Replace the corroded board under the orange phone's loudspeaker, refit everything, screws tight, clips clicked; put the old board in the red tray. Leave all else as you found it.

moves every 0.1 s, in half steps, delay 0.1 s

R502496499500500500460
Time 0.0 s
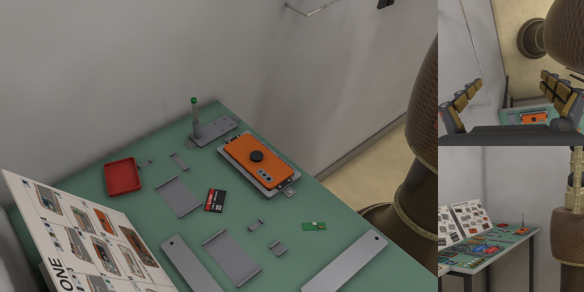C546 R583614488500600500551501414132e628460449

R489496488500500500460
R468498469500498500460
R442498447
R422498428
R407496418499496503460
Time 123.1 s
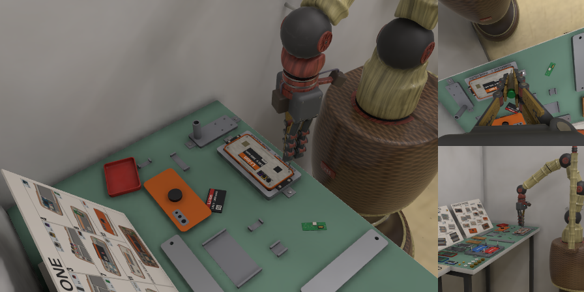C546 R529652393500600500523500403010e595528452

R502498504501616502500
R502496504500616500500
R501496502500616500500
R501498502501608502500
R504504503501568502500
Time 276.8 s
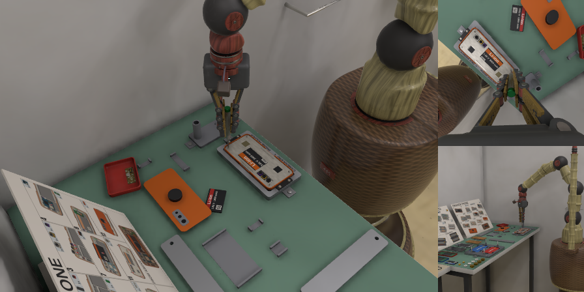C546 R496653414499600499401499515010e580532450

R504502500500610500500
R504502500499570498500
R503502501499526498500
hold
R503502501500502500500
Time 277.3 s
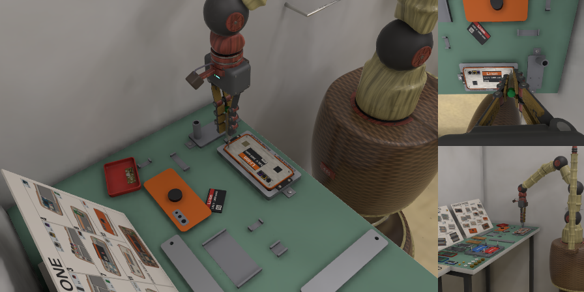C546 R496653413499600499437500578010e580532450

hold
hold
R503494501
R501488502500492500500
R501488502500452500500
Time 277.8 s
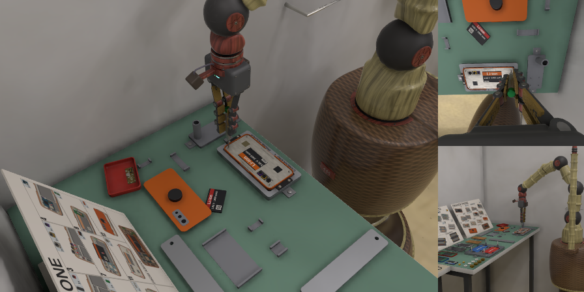C546 R496653413499600500438500578010e580532450

R500492504500408500500
R500496504500388500500
R499496503500384500500
R499498503500384500500
R499498503500384500500
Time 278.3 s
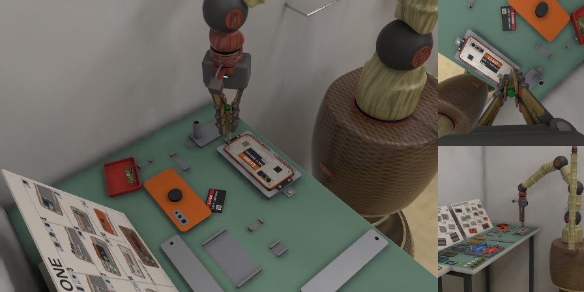C546 R496652414499600500401499512010e581532450

R498496501500384500500
R498496501500384500500
R498496501500384500500
R498496501500384500500
R498496501500382500500
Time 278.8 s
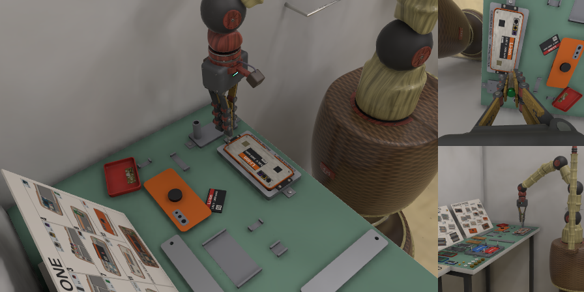C546 R495652414499600500442499418010e580532450

R500498500500382500500
R502498499500384500500
R502496499500384500500
R502496499500384500500
R502496499500384500500
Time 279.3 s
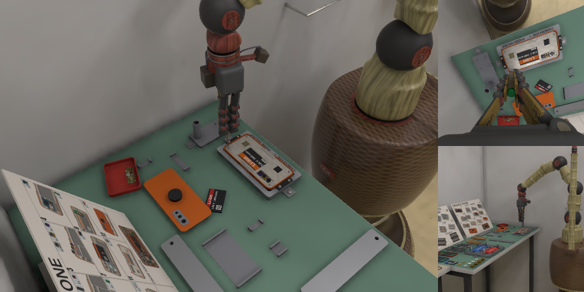C546 R495652413500600500546500411010e579532450

R502498499500384500500
R503498501500382500500
R504498500500382500500
R504496500500384500500
R504496503500384500500
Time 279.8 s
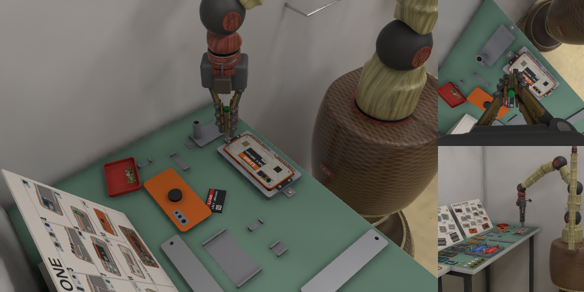C546 R495652412500600500600500499010e579532450

R504498503500392500500
R504504503500432500500
R504510503498482501500
R501508502498544501500
R499502503500592500500
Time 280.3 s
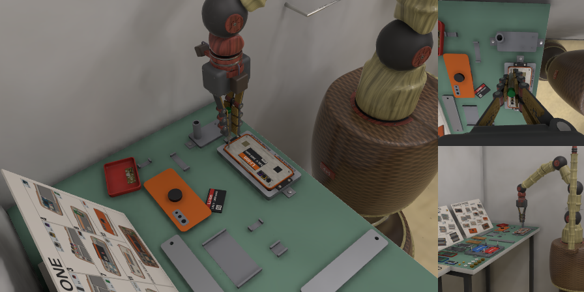C546 R496653413499600500576500565010e580532450

R499502503500614500500
R499502503500618500500
R499502503500618500500
R498502505499618498500
R500502504499618498500
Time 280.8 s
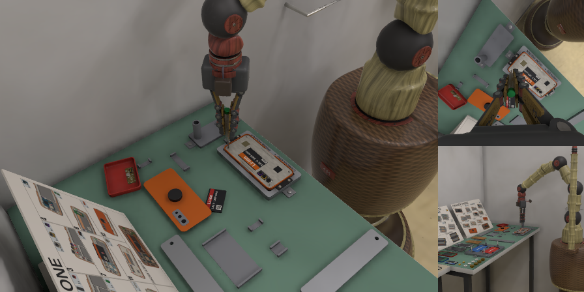C546 R495653412499600500597501474010e579532449

R501502506500618500500
R503502505502618499500
R503502505500620500500
R503502505500620500500
R502500504500618500500
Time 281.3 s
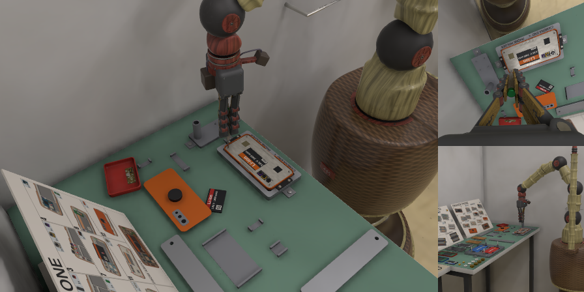C546 R495653413500600500522500403010e579532450

R502500504500618500500
R503500505500618500500
R505500504500618500500
R505500504500618500500
R504500503500618500500
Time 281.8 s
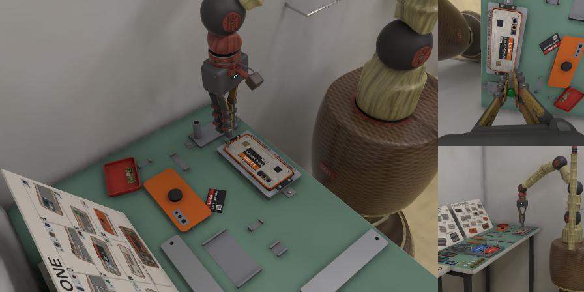C546 R495653414500600499424499435010e579532450

R504500503502618499500
R505500502502618499500
R505500502500618500500
R505500502500618500500
R505500502500610500500
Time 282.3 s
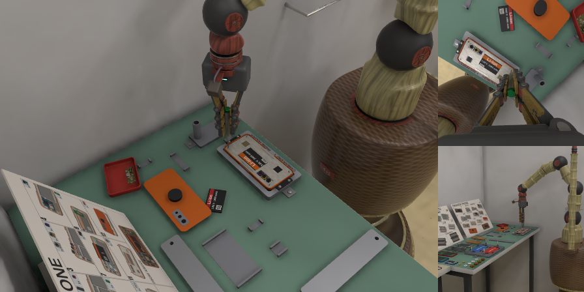C546 R496653413499600499407499536010e580532450

R504500503501568497500
R504500503501526497500
hold
hold
R504494503
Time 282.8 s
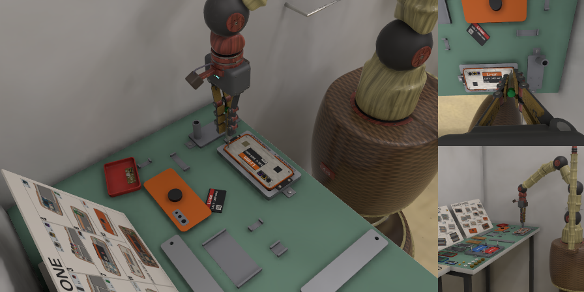C546 R496653413498600499438500579010e580532450

R503488501501490497500
R499488503500450500500
R499492503500408500500
R499496503500388500500
R499496503500384500500
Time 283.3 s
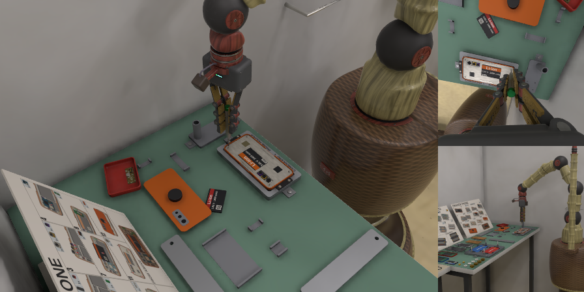C546 R496652414499600500415499553010e580532450

R497496504498384501500
R497496504498384501500
R499498503500382500500
R498498501500382500500
R498498501500384500500
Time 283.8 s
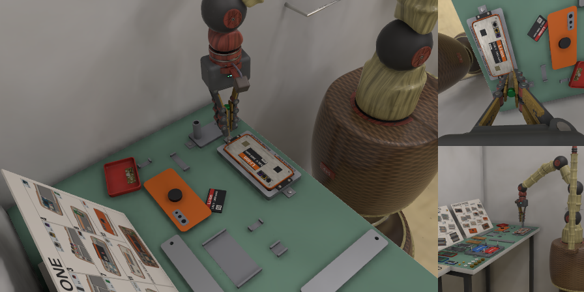C546 R495652414499600499414499450010e580532450

R500496500500384500500
R500496500500384500500
R499496498500384500500
R500496500500384500500
R502498499500384500500
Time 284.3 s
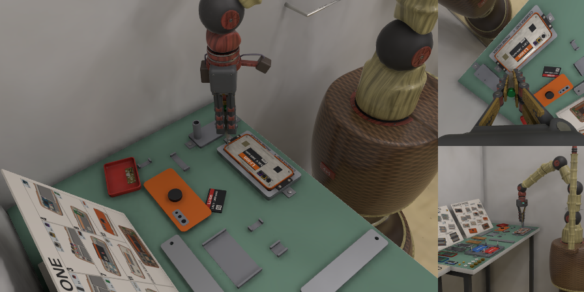C546 R495652413500600500504500400010e579532450

R502498499500382500500
R502498499500382500500
R504496500500384500500
R504496500498384501500
R503496501498384501500
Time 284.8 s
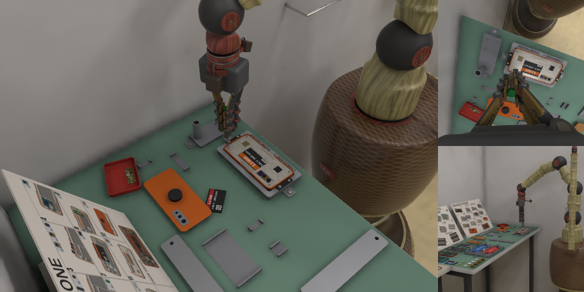C546 R495652413500600500590500457010e579532450

R503498501500384500500
R504498503500384500500
R504498503500390500500
R504504503500432500500
R504510503500482500500
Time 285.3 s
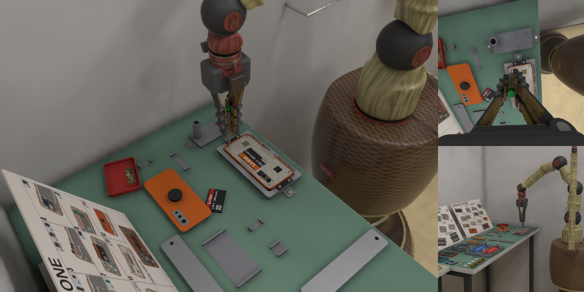C546 R496652413500600500582500558010e580532450

R501506502498544501500
R498502501498592501500
R498502501500614500500
R496502502500618500500
R497502504500618500500
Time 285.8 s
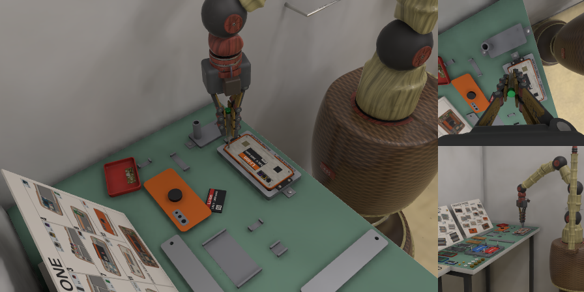C546 R496653412500600500599500517010e579532449

R498502505500618500500
R500502504500618500500
R501502506501618502500
R501502506500620500500
R501502506500620500500
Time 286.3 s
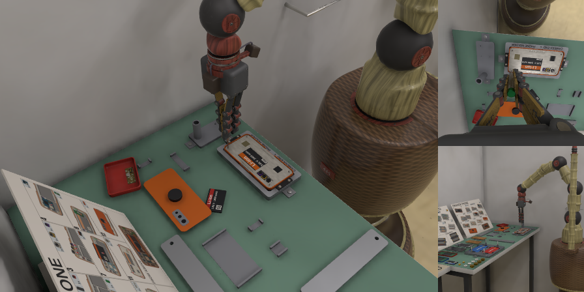C546 R495653413499600499562500421010e579532450

R503502505501618497500
R505502504502618499500
R506502506502618499500
R506502506500618500500
R506502503499620498500
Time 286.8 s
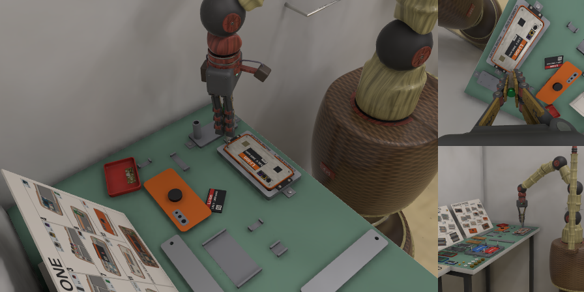C546 R495653413499600500459499409010e579532450

R506502503499620498500
R505502502499618498500
R505502502499618498500
R507502501500618500500
R506502499500618500500
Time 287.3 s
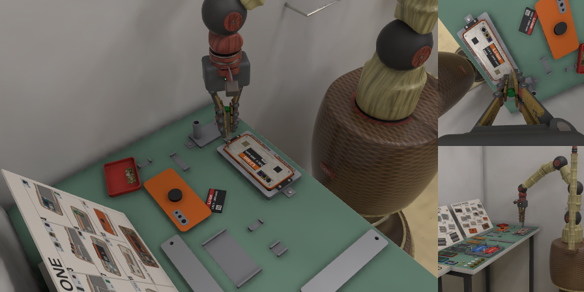C546 R495653414499600499400499493010e579532450

R506502499499618498500
R504502500499610498500
R503502501499572498500
hold
R503502501500506500500
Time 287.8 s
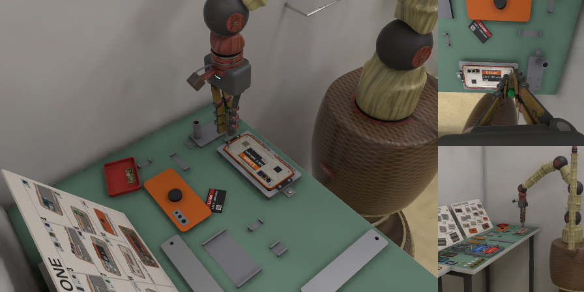C546 R496653413499600500436500577010e580532450

hold
hold
R503494501
R501488502499492498500
R500488504500452500500
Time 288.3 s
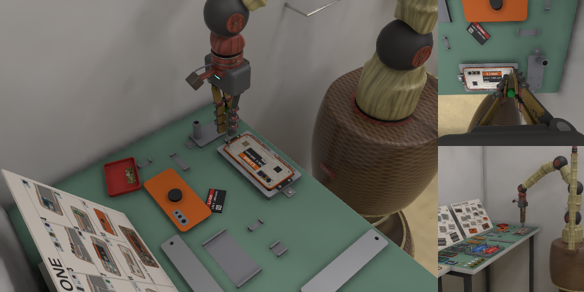C546 R496653413499600500438499578010e580532450

R500492504500410500500
R502496504500388500500
R499496503500384500500
R499498503500384500500
R499498503500384500500
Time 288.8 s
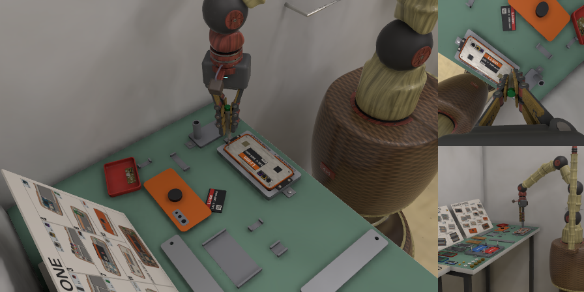C546 R496652414499600500401499512010e580532450

R498496501499384498500
R498496501499384498500
R498498501500384500500
R498498501498382501500
R500496500498382501500
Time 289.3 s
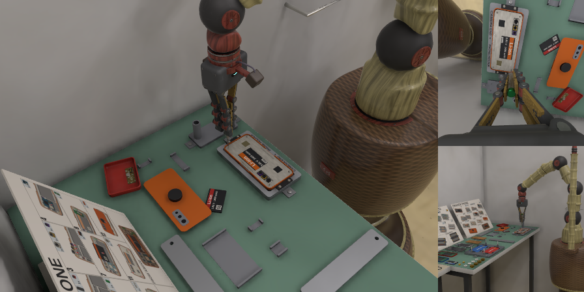C546 R495652414500600500442500418010e579532450

R500496500500384500500
R500496500500384500500
R502498499500384500500
R502498499500384500500
R502498499500382500500
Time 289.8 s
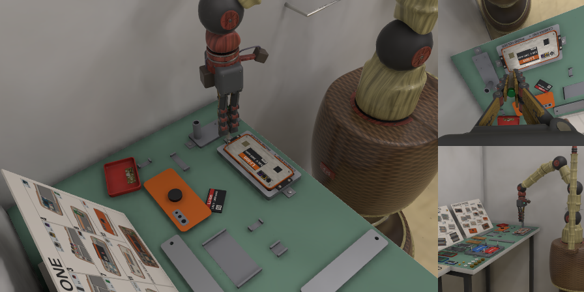C546 R495652413500600500545500411010e579532450

R502496499500382500500
R504496500500384500500
R504496500498384501500
R504498503498384501500
R504498503500384500500
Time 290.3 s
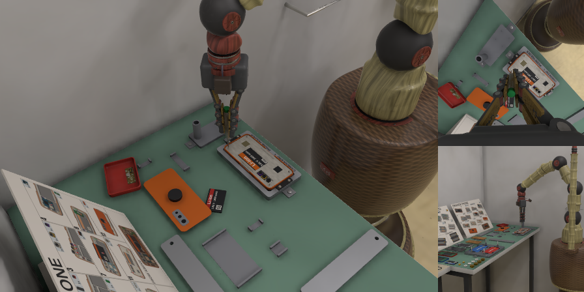C546 R495652412500600500600500499010e579532450

R504498503500392500500
R503504501500432500500
R504510503498482501500
R501508502498536501500
R499504503500578500500
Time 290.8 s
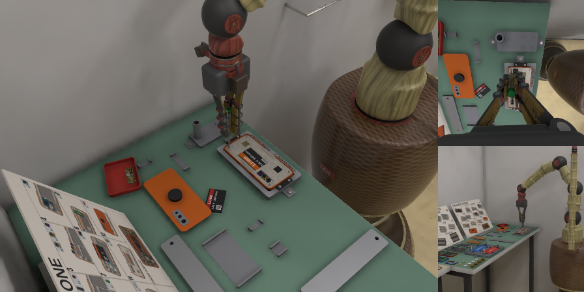C546 R496653412499600500576500565010e579532450

R499504503500598500500
R499504503500602500500
R500504504500602500500
R500504504502602499500
R500504504502602499500
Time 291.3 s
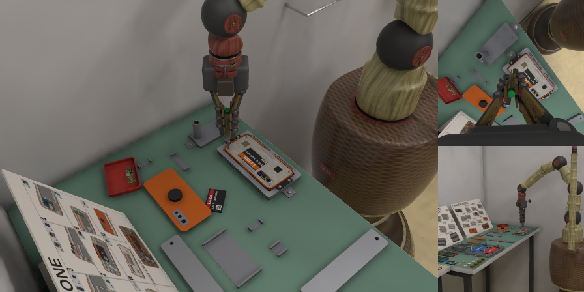C546 R495653412499600500599501488010e579532449

R500504504500600500500
R501504506500594500500
R503506505500586500500
R503506505500582500500
R503506505500582500500
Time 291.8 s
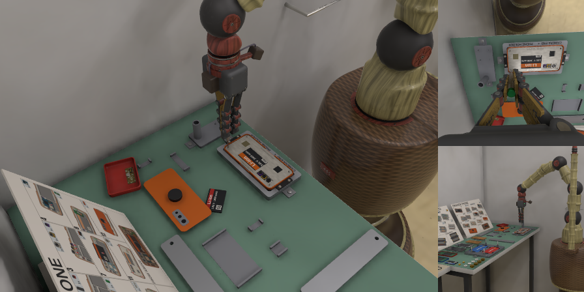C546 R495653413499600500554500416010e578532449

R503506505499582498500
R503506505499580498500
R502506504500580500500
R504506503502576499500
R504506503502548499500
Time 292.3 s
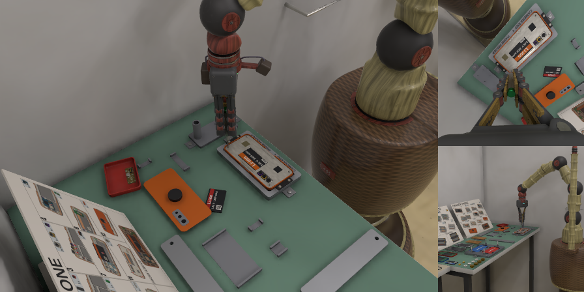C546 R495653413500600499483499401010e579532450

R504506503500518500500
hold
hold
hold
R502506504500534500500
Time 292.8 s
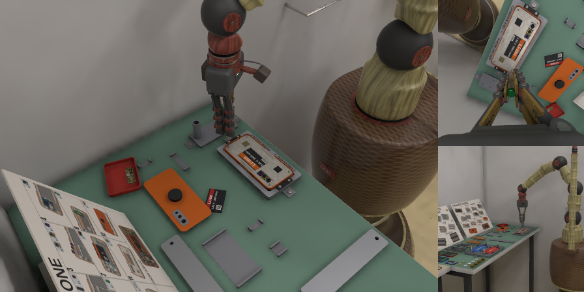C546 R495653414499600499463499407010e579532450

R505506504500564500500
R505506504500550500500
hold
hold
hold
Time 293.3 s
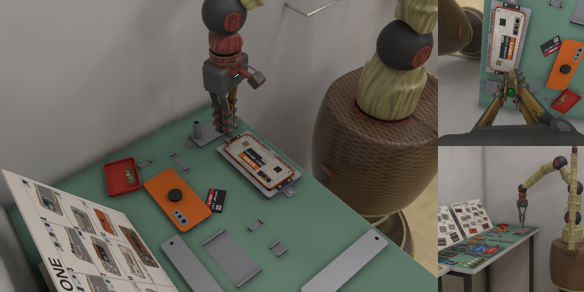C546 R495653414499600499436498423010e579532450

R504506503501536497500
R505506504501564497500
R505506504502550499500
hold
hold
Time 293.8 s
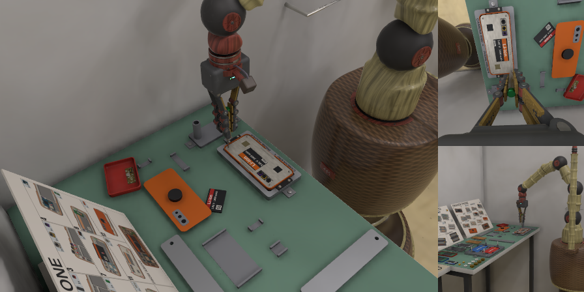C546 R495653414500600499416499445010e579532450

R503504505500500500500
hold
hold
R504504503502534499500
R504504503502564499500
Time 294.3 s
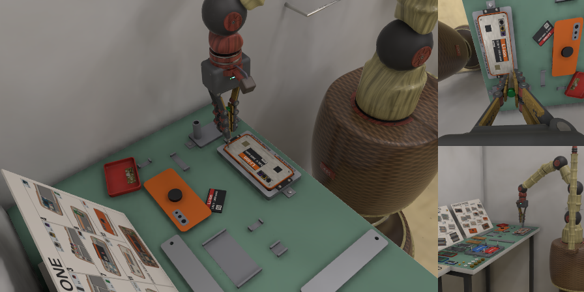C546 R495653414499600498415498447010e579532450

R505504504502550499500
hold
hold
hold
hold
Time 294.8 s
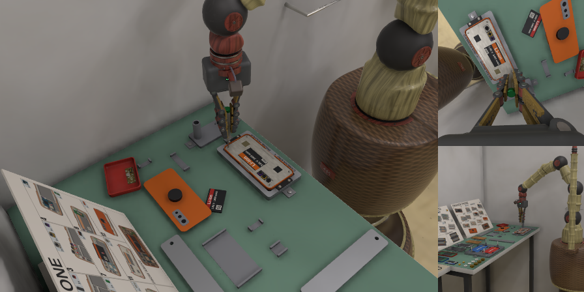C546 R496653414499600499403499475010e580532450

hold
hold
R505504504502536499500
R505504504502564499500
R505504504502548499500
R505504504502518499500
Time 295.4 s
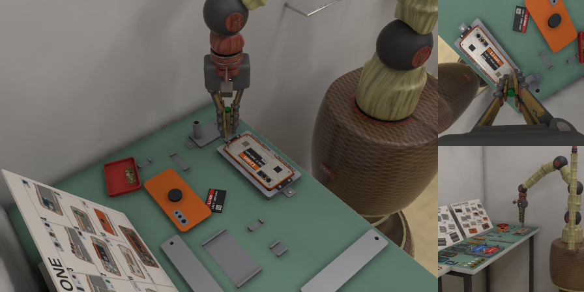C546 R496653414499600499400499503010e580532450

R505504504502504499500
hold
R503504505501506497500
R505504504501534497500
R504504503501560497500
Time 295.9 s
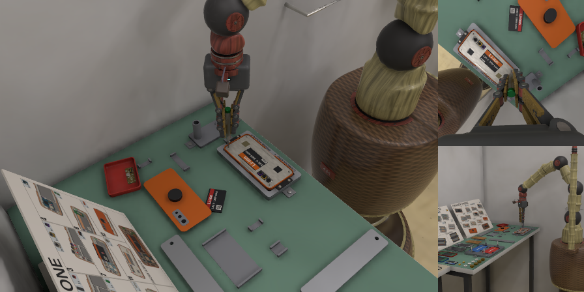C546 R496654414499600498401499511010e580532450

R504504503502548499500
hold
hold
hold
hold
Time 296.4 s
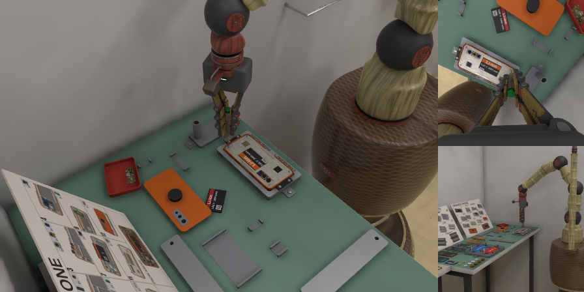C546 R496654413498600499407499537010e580532450

R502496504501496497500
R501488502501490497500
R501480502502492499500
R501474502
hold
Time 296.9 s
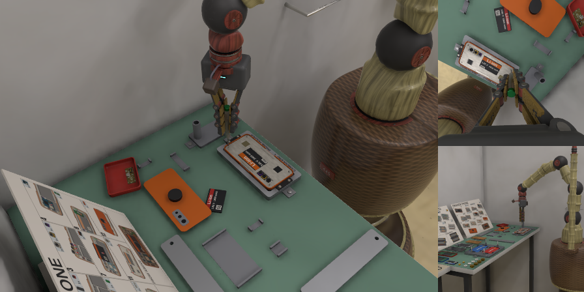C546 R496651414499600500405499533010e580532450

hold
R500498500
R500496500500498500500
hold
hold
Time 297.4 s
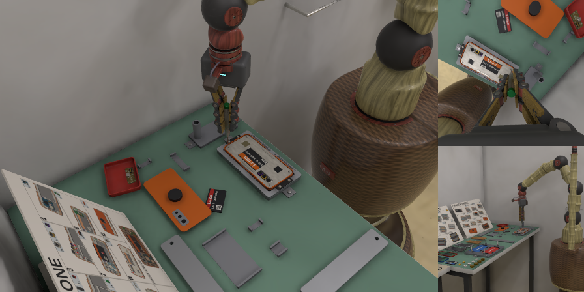C546 R496650413499600500405499532010e581531450

hold
R508498494500454500500
R515498485500406500500
R519496481500388500500
R519496481499388498500
R517498480499386498500
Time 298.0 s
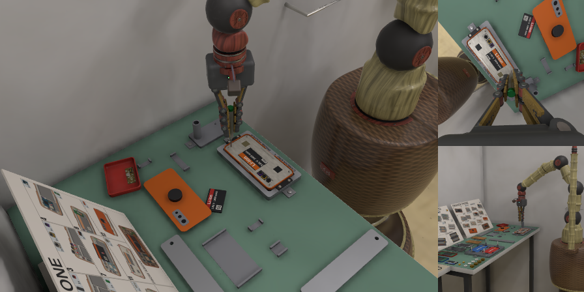C546 R498650410499600500402499478010e582531450

R515498481499386498500
R515496481500386500500
R517496482498386501500
R517496482497388499500
R517496482499388498500
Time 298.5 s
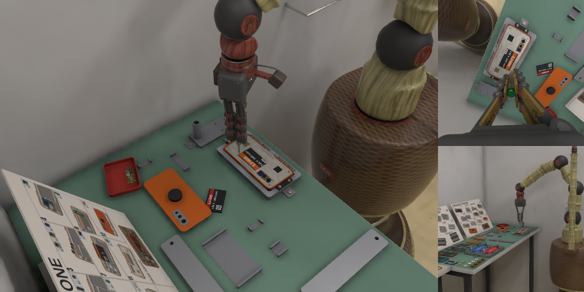C546 R502650405499600500471500404010e583531449

R515496481500386500500
R517498480500386500500
R517498480500386500500
R517496482498386501500
R517496482497386499500
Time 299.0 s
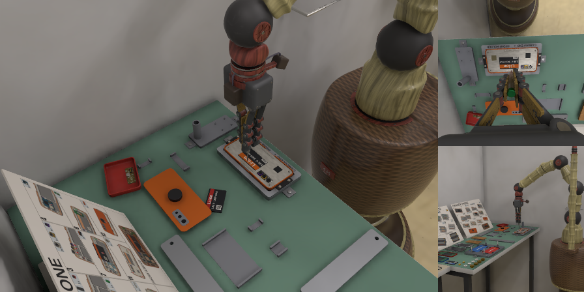C546 R506650399500600500569500428010e584531448

R517496482500386500500
R517496480500386500500
R517496480500388500500
R517496482497388499500
R517496482497386499500
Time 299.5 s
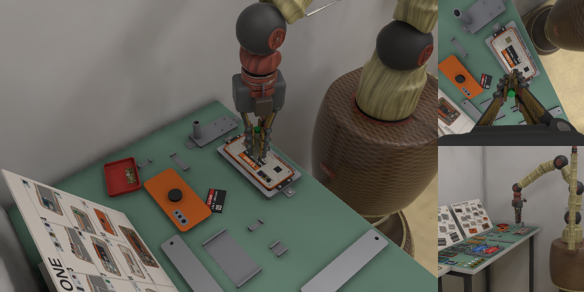C546 R511650393499600501597500525010e586531447

R516496483498386501500
R516498483500386500500
R517498482500386500500
R517496482500386500500
R517496482498386501500
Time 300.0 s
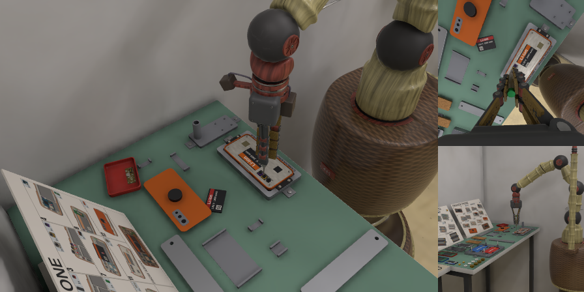C546 R515650387499600500526500597010e587531445

R517496484497394499500
R511496492499434498500
R504496498
R501498502500496500500
hold
